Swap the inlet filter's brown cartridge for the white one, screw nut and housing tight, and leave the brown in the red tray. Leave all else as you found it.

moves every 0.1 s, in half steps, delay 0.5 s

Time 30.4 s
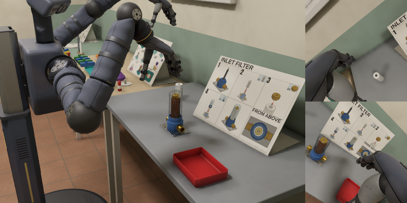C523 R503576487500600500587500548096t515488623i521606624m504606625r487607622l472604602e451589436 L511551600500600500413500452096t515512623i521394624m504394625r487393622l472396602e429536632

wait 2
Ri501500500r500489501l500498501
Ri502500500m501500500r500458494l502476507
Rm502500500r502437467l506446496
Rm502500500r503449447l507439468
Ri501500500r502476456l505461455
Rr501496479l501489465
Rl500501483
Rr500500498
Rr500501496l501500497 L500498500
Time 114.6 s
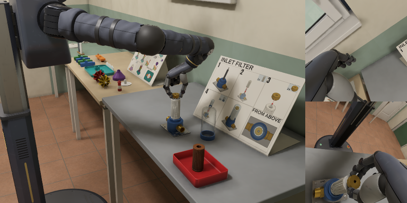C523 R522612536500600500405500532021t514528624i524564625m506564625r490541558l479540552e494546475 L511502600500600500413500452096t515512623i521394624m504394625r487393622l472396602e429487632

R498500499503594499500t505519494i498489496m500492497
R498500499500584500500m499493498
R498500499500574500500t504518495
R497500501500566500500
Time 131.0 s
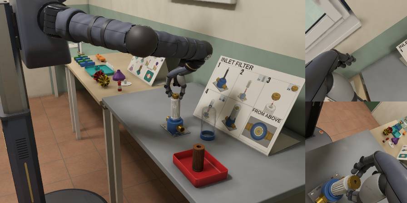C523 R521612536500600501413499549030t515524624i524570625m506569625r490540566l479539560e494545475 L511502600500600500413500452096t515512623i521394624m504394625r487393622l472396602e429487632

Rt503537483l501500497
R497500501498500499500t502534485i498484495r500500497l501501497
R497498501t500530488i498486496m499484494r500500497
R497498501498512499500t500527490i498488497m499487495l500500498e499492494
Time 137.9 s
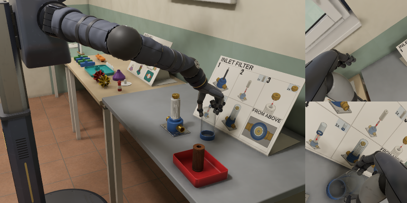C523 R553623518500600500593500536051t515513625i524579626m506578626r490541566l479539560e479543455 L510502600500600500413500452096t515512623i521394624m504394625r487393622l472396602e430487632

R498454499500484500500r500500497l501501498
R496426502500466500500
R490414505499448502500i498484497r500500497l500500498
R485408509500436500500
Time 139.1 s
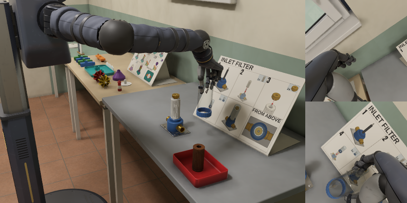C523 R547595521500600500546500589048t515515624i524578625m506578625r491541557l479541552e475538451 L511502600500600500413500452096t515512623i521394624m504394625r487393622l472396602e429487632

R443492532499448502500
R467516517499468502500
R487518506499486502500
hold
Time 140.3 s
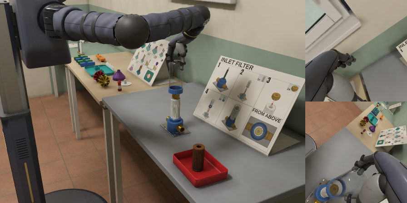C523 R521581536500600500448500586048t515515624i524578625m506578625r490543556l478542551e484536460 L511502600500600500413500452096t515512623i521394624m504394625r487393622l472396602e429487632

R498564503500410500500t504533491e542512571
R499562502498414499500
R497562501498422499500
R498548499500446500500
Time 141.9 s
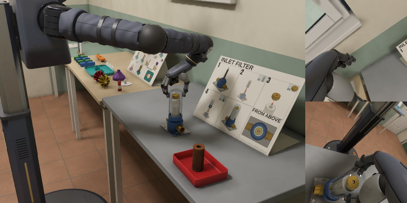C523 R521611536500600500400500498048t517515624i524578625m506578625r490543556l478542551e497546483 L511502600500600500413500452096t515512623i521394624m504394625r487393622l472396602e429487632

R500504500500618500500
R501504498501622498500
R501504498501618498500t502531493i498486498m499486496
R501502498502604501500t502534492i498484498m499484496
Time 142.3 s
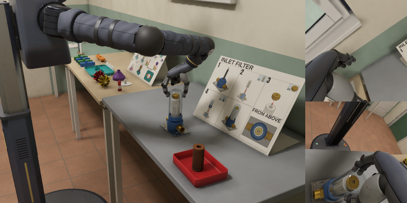C523 R521611536500600500409500541048t515515624i524578625m507578625r490543556l478542551e494546475 L511502600500600500412500452096t515512623i521394624m504394625r487393622l472396602e429487632

R501502498502588501500t503535490i498483497m500483495
R501504498500580500500t503535491
R501504498500576500500t503533492
R501504498500572500500
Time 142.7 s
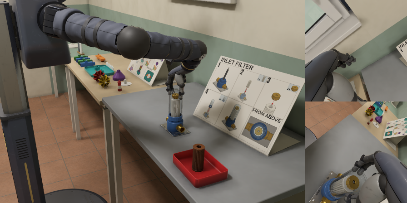C523 R522611536500600499470501595048t515515624i524578625m506578625r490543556l478542551e482544457 L510502600500600500413500452096t515512623i521394624m504394625r487393622l472396602e429487632

R499504497500568500500t503531492i498485497m499485496
R499504497500568500500t502528494i498487498m499487497
R499504497500570500500t502526494
R499504497500572500500i498488498m500487497e512500508
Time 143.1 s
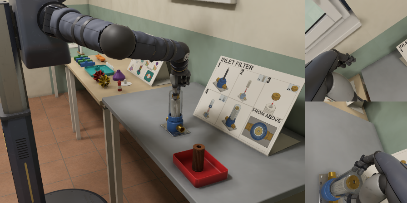C523 R522611536500600499529501596048t515515624i524578625m507578625r490543556l478542551e474541450 L510502600500600500413500452096t515512623i521394624m504394625r487393622l472396602e429487632

R499504497500574500500
R499504497500586500500t503528494i498486498m500486497
R499504497500600500500t503531492i498485497m500484496
R498504499500612500500i498484497
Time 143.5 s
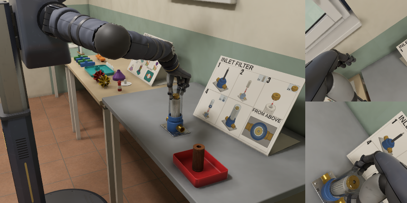C523 R522611536500600500571501571048t515515624i524578625m506578625r490543556l478542551e472541448 L511502600500600500413500452096t515512623i521394624m504394625r487393622l472396602e429487632

R498504499500618500500
R498504499500620500500
R498504499499620502500t501528494i498486498m500486497e556534596
R497504501499616502500t500513499i499494500m500494499e546524590
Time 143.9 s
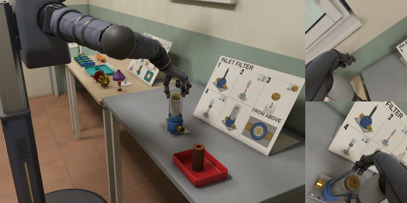C523 R522611536500600500599500517048t516515624i524578625m506578625r490543556l478542551e479543454 L511502600500600500413500452096t515512623i521394624m504394625r487393622l472396602e429487632

R496504499499608502500t500499500i500501500m500501500e540496578
R496504499499586502500t500498500i500502500m500502500e530478560
R497502501499560502500t500497500i500503500m500503500e520474542
R497500501499524502500t500497500i500503500m500503500e511472519
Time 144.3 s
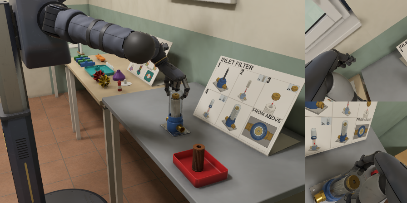C523 R521612536500600501577501437048t516515624i524578625m506578625r490543556l478542551e491551472 L511502600500600500413500452096t515512623i521394624m504394625r487393622l472396602e429487632

R500498500500486500500t500496500i500504500m500503500r500498502l500499502
R500498500500446500500t500498500i500502500r500498506l500499503e494480477
R501500498500418500500r500500505l501497504
R501500498500398500500r500500503l501499505
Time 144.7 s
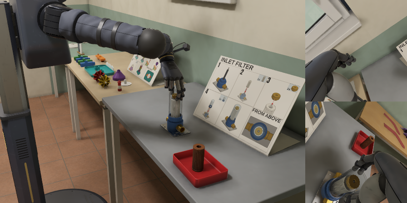C523 R521612536500600500525500403053t515512624i524581626m506580625r490543556l478542551e498548485 L511502600500600500412500452096t515512623i521394624m504394625r487393622l472396602e429487632

R498500499500388500500t500501500r500500502l500500503
R497500501500382500500r500500502l500500503
R500498500500382500500r500500502
R500498500502384501500r500500502l500500502
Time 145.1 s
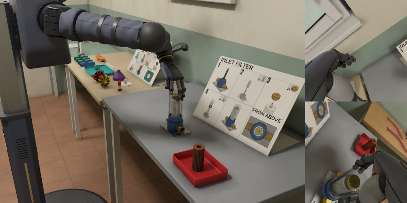C523 R521612536500600500555500416059t515509624i524584626m506583625r490541561l478540554e497544481 L511503600500600500413500452096t515512623i521394624m504394625r487393622l472396602e429487632

R500500500503388499500r500500502
R500500500503400499500l500500501
R501500498503416499500r500499501
R503498499502428501500r500499501
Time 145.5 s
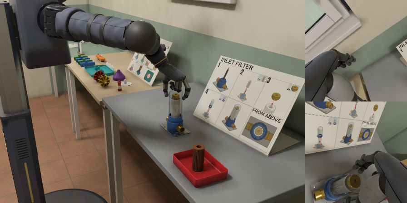C523 R521612536499600499599501485058t515510624i524584626m506583625r490541563l479539558e486541462 L511502600500600500413500452096t515512623i521394624m504394625r487393622l472396602e429487632

R503500499500434500500
R502500501501436498500
R500500500503436499500e503492502
R501498498500436500500
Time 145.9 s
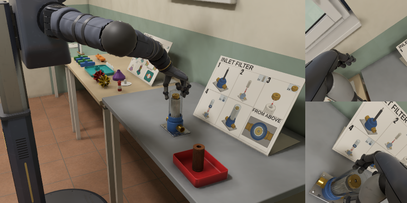C523 R521612536499600499583501556058t515510624i524584626m506583625r490541565l478539559e474539450 L511502600500600500413500452096t515512623i521394624m504394625r487393622l472396602e429487632

R500500500500436500500
R499502502500430500500
R499498502500424500500
R499498502500418500500
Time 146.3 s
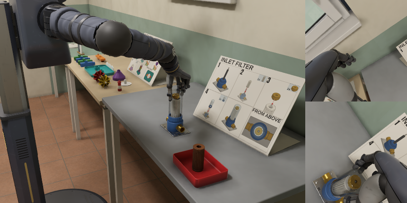C523 R521612536500600500548500587058t515510624i524584626m506583625r490540566l478539560e473539449 L511502600500600500413500452096t515512623i521394624m504394625r487393622l472396602e429487632

R499500502502404501500
R499500502502390501500
R501500503500382500500e564508585
R501500503498382499500
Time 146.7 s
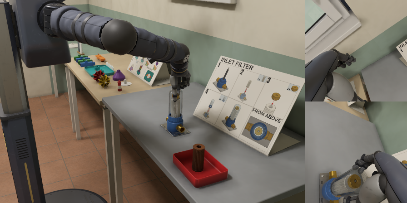C523 R521612535500600499500501600058t515510624i524584626m506583625r490540566l478539560e478539453 L511502600500600500413500452096t515512623i521394624m504394625r487393622l472396602e429487633

R502498501498388499500
R498500499498400499500t500505500i500495500m500495500e539500576
R498500499498424499500
R501498498498454499500t499500500i500495500m500495500
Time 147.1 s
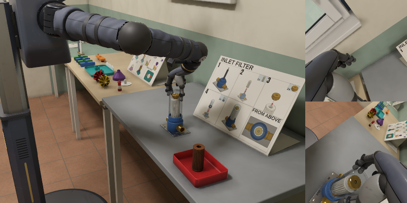C523 R521612536500600500431500572058t515510624i524584626m506583625r490540566l478539560e489542467 L511502600500600500413500452096t515512623i521394624m504394625r487393622l472396602e429487633

R499500497497494501500t499499500i500495500m500495500
R498500499498530499500t500513499i499494499m500495499
R501502498500566500500t502534492i498484497m500485495r500500498l501500498
R501502498500592500500t505551481i497476493m499477491r500500497e471496438
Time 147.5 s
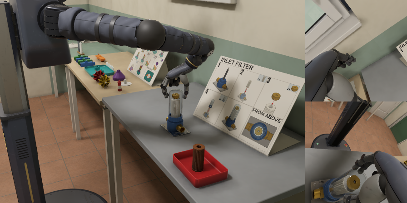C523 R521612536500600501400500509053t516512624i524580626m506580625r490540566l478539560e497542482 L511502600500600500413500452096t515512623i521394624m504394625r487393622l472396602e429487632

R500500500500608500500t506552479i497473493m499475491l501500497
R498500499501616498500i497472492m499473490r500500497
R498500499501618498500t506547483i497474494m500475492r500500497l501500498
R498500499500616500500t505539488i498479496m501480494l501500498
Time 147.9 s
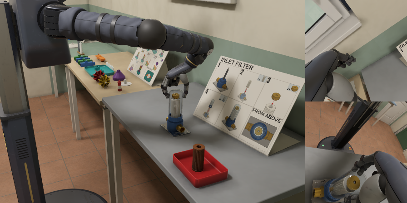C523 R521612536500600500403500526049t514514624i524578625m506577625r490540565l479539559e496543479 L511502600500600500413500452096t515512623i521394624m504394625r487393622l472396602e429487632

R500500500500600500500t504531492i498483497m501484496r500500497l500500498
R498502499501586498500t503523495i498487498m501488497l500500498
R498502499501578498500t502514498i498492499m500492499r500501497l500500498
R498502499500570500500t501510499i499494499m500494499l500501498
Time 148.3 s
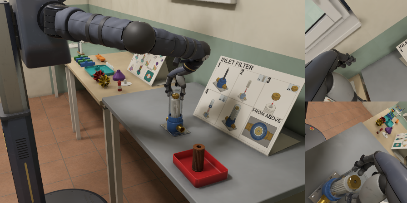C523 R521612536500600499453501588047t514515624i524577625m505577625r490540562l479539556e485541461 L511502600500600500413500452096t515512623i521394624m504394625r487393622l472396602e429487632

R498502499500564500500t501509499m500495499l500501498
R498502499500564500500t502514498i499491499m500491498r499501499
R497502498498564499500t503525496i498486498m500486497r499502500l500501500
R497502498498564499500t505538490i498479496m500480494
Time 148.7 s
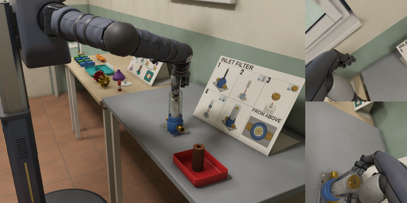C523 R522612536500600500518500598048t515514624i524578625m506578625r491540559l479539553e475540451 L511502600500600500413500452096t515512623i521394624m504394625r487393622l472396602e429487632

R498502499498566499500t506543486i497476494m500477492r500501499l500501500
R498500499498570499500t505541487r500501499l500501499
R497500501498580499500t505539488i497478495m500479493e535506530
R497502501500596500500t504535490i497480496m500481494r500501499
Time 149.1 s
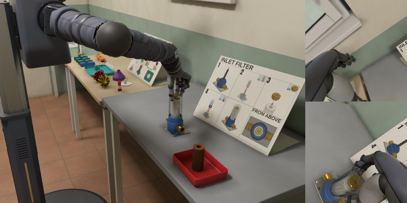C523 R521612536499600500561500579048t514514624i524578625m506578625r490541557l479541552e472539448 L511503600500600500413500452096t515512623i521394624m504394625r487393622l472396602e429487632

R500500500499608502500t504528493i498484497m500485496
R500500500497616501500t503523496i498487498m500487497e575516590
R499502502497618501500t502518497i498489499m500490498
R499500502497620501500t502516498i498490499m500491498
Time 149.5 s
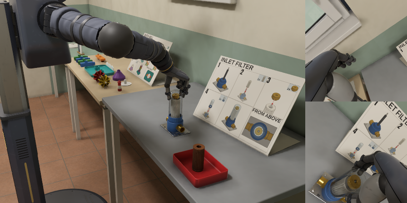C523 R521613536500600501592500538047t515516624i525578625m506578625r490543557l478542551e476541452 L511502600500600500413500452096t515512623i521394624m504394625r487393622l472396602e429487632

R497500501497616501500t501509499i499495499m500495499e548522591
R497502501497608501500t500501500i501500500m501500500
R497500501496590502500t500499500i500502500m500502500e526504562
R499500502496566502500t501498500i500503500m500503500e519486544
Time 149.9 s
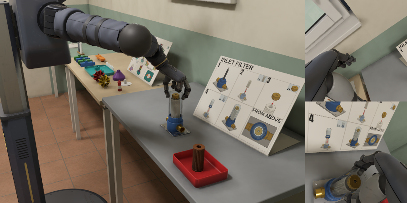C523 R522613536500600502591501458048t515514625i525578625m506578625r490543556l478542551e489544468 L511502600500600500412500452096t515512623i521394624m504394625r487393622l472396602e429487632

R499500502499538502500t501497500i499504500m500503500e513478528
R499500502500516500500t501494500i500505500m500505500r500499502l500499501
Rt500497500i499502500r500500504l501498505
Rt500499500m500502500r500499504l500499503
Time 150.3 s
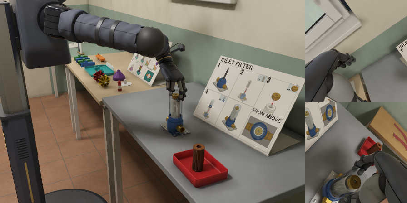C523 R521613536500600501536501407051t515513625i525579626m506579625r490543556l478542551e497548483 L511502600500600500412500452096t515512623i521394624m504394625r487393622l472396602e429487632

Rt500502500m500499500r500497504l501498504
R500500500500490500500m500499500r500497504l501498503
R500500500500474500500r500499504
R501498498500450500500r500501503l500500502
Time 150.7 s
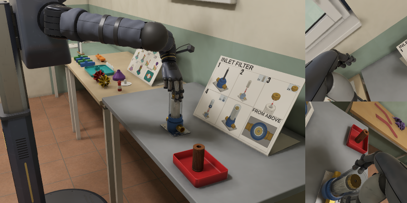C523 R521613536500600500519500402061t515508625i525584626m506584625r490543558l478541553e499545487 L511502600500600500413500452096t515512623i521394624m504394625r487393622l472396602e429487632

R498498499500424500500r500500502
R498500499500402500500r500500502l500500501e476480441
R500500500500390500500l500500501
R500498500500384500500
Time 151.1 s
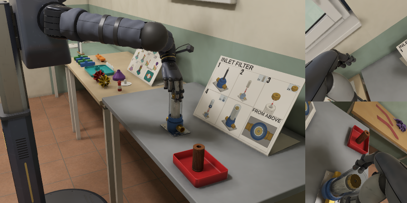C523 R521613536500600500527500404059t515509625i524583626m506584625r490540563l479538557e498545486 L511502600500600500413500452096t515512623i521394624m504394625r487393622l472396602e429487632

R498500499500382500500
R498500499501384498500e430486406
R498500499503390499500
R500498500503398499500
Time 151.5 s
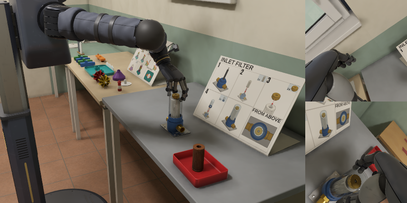C523 R522613536500600500581500441059t515510625i524583626m506584625r490540566l479539559e494541474 L511502600500600500413500452096t515512623i521394624m504394625r487393622l472396602e429487632

R500498500502414501500
R503498499502426501500
R503500499502432501500
R503500499501436498500
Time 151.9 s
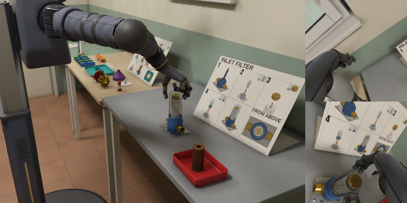C523 R521613536500600499598501521059t515510625i524583626m506584625r490540566l478539559e480539455 L511502600500600500413500452096t515512623i521394624m504394625r487393622l472396602e429487632

R500500500501438498500
R500500500500438500500
R502498501500438500500
R500500500500434500500
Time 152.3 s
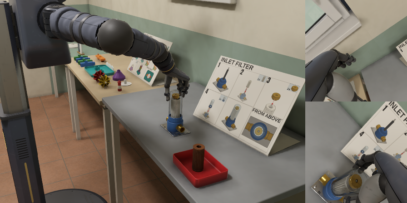C523 R521613536499600500570501572059t515510625i524583626m506584625r490540566l478539559e473538449 L511502600500600500413500452096t515512623i521394624m504394625r487393622l472396602e429487632

R500500500500428500500
R499498502502424501500
R499500502500414500500
R499500502500396500500
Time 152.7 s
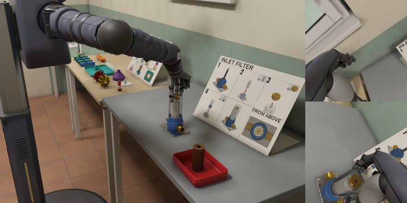C523 R521613536500600500532500595059t515510625i524583626m506584625r490540566l478539559e475538450 L511502600500600500413500452096t515512623i521394624m504394625r487393622l472396602e429487632

R499500502500384500500
R499500502500382500500
R499500502500386500500
R500500500500392500500m500499500
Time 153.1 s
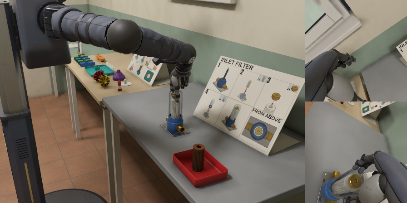C523 R521613535500600499476501597059t515510625i524583626m506584625r490540566l478539559e482539457 L511502600500600500413500452096t515512623i521394624m504394625r487393622l472396602e429487632

R500500500498412499500t500504500i500495500m500495500e533498567
R500500500498436499500
R501498498498474499500t499505500i500495500m500495500
R499500497498510499500t499499500i500495500m500495500
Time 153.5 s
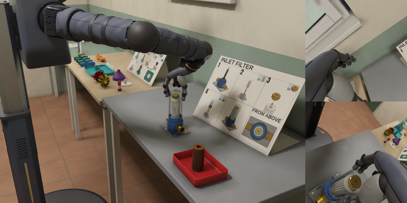C523 R521613536500600501412500547059t515510625i524583626m506584625r490540566l478539559e493542474 L511503600500600500413500452096t515512623i521394624m504394625r487393622l472396602e429487632

R499500497498546499500t501521497i499489499m500490498r500500499l501501499
R500500500498574499500t504541489i498480496m499481494r500500497l501501498
R501500498500596500500t507554478i497474492m499476490l501500497e467494433
R499500497500606500500t507551480i497474493r500500497l501500497
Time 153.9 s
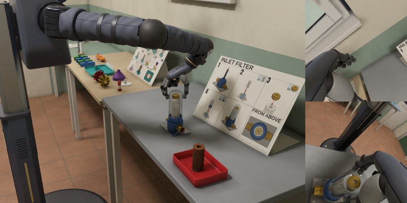C523 R521613536500600501400500502052t516512625i524580626m506579626r490540566l478539559e498542483 L511502601500600500413500452096t515512623i521394624m504394625r487393622l472396602e429488632

R498500499500612500500i498473493m500475491r500500497
R498500499500614500500t506544485i498476494m500478493r500500497l500500498
R498500499501608498500t505536490i498480496m500482495r500500497l500500498
R497500498501598498500t505528493i498484497m500485496r500500497l500500498
